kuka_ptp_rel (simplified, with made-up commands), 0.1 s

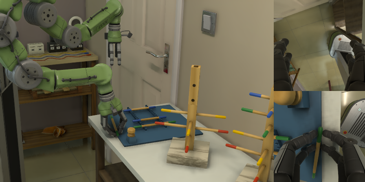R joints -38 -35 50 70 151 85 -6, 362 -1 20, 22 8 -97, -91 -34 -24, 9, tips 19 -10 147, 18 14 147, -18 10 146, -18 -16 147. L joints 48 -18 57 75 62 -150 112, 331 477 188, 0 0 -100, 13 -99 0, 126, tips 18 74 147, 18 -74 147, -18 -74 147, -18 74 147. Torso joints 832. Base. Camera 414 -1392 712, 2 94 -35, 100 -1 3

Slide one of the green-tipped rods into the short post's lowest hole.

R: GRIP(7.9)
R: SET_thumb({thumb_x 0.0, thumb_y -5.2, thumb_z 0.1})
R: SET_middle({middle_x 0.0, middle_y -1.0, middle_z 0.0})
